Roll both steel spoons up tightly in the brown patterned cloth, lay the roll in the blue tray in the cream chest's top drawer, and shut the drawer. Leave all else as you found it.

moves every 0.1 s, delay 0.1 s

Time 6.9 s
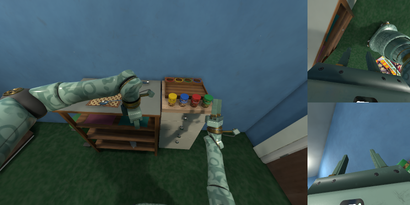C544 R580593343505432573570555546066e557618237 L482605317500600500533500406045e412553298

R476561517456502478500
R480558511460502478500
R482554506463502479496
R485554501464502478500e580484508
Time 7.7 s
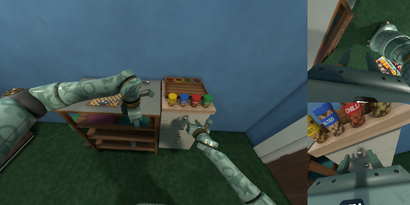C544 R562646346500546589599511494054e594613232 L482605317500600500533500405045e412553298

R498518509
R500508515
R501505514
R501503509
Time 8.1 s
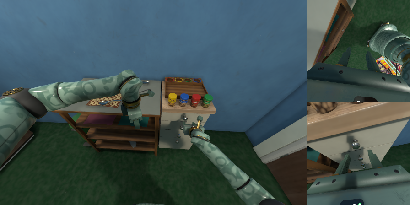C544 R561654349505558581600500494054e592612241 L482605317500600500533500405045e412553298

R500501505
hold
hold
R500500500
R500500500
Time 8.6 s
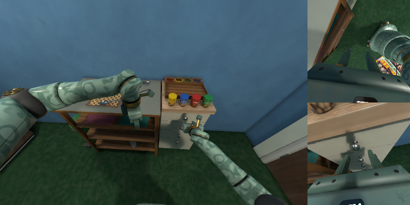C544 R561655351505558581600500494054e591611243 L482605317500600500533500405045e412553298

R499500502
R497502515
R495506528e488493528
R497510529e487492529
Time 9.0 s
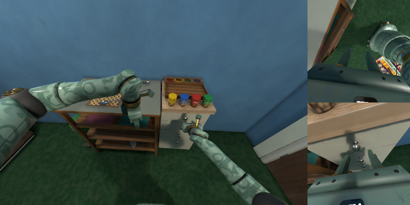C544 R561656354505558581600500494054e589611246 L482605317500600500533500405045e412553298

R500512523500500500466
R500508512
R500502503
hold
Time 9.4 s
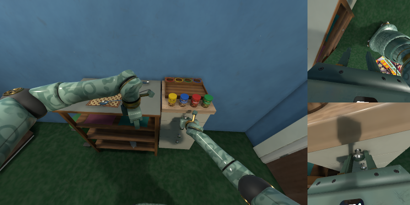C544 R560660364505558581600500494034e584609255 L482605317500600500533500405045e412553298

hold
hold
R499501495
R499501488
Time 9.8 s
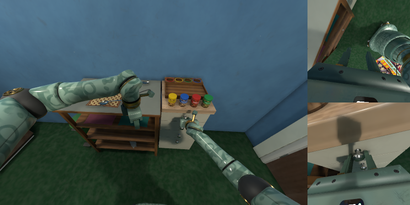C544 R560660364505558581600500494034e584609256 L482605317500600500533500405045e412553298

R498501479
R497502468
R496502453
R495502446e515509455
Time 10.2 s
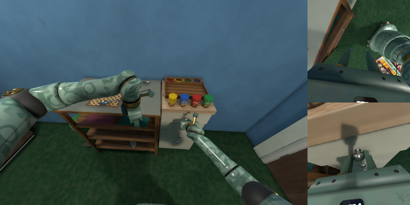C545 R560660357505557582600500494034e586611249 L482606317500600500533500406045e412553297

R496503445
R496503443
R495503442
R495504445e509497455
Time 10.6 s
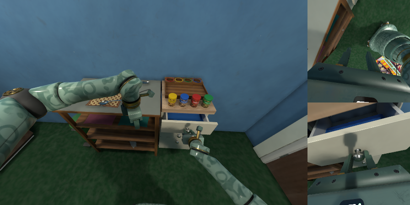C544 R559660334505558582600500494034e592614228 L482605317500600500533500406045e412553297

R496504453
R496504463
R497504476
R497504485
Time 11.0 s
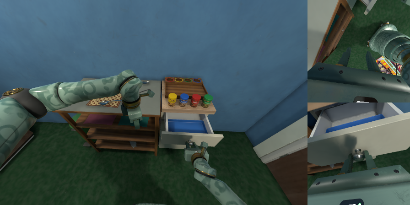C544 R558660316505557582600500494034e594613211 L482605317500600500533500405045e412553298

R498504492 L500500500
hold
hold
hold
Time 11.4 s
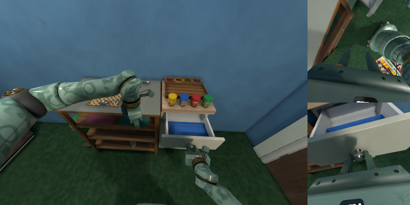C544 R557659311505557582600500494034e594612208 L482605317500600500533500405045e412553298

R500500500500500500500
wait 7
R500500500500500500518
hold
hold
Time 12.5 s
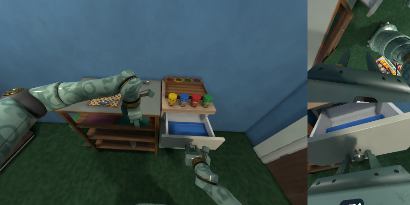C544 R557660311505557582600500494052e594612208 L482605317500600500533500405045e412553298

hold
R500497497
R498491489498499500500
R498482482496500500500
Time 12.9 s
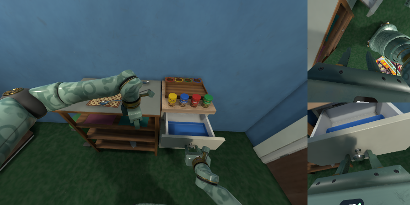C544 R557659310505557582600500494052e594612207 L482605317500600500533500405045e412553298

R499468484489501501503
R500457490481501502500e503502513
R499453493477500502500e490510526
R499454497477500501494e470517535
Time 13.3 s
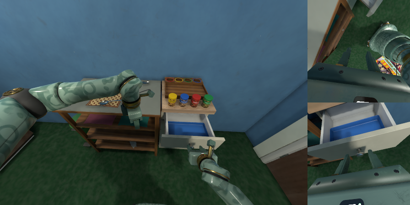C544 R557644304504573568600500493055e597611207 L482605317500600500533500405045e412553298

R500459504479500501500e454519545
R501464510481500501500e442517553
R501473511486500501500e458508547
R500486507e501497530
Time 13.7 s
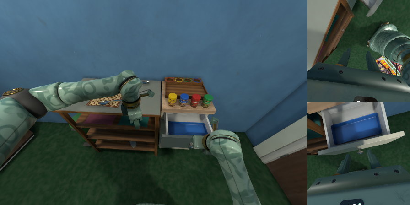C544 R557627306502590545600501494049e580618224 L482605317500600500533500405045e412553298

Re535489517
R500499500500500500500e547484514
Re548480516
Re547476518
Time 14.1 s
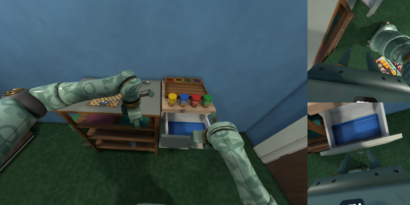C544 R557625308503591542600500494049e588614235 L482605317500600500533500405045e412553298

Re544472519
Re539469519
R499499500e535468519
R499499500500499501500e530467520
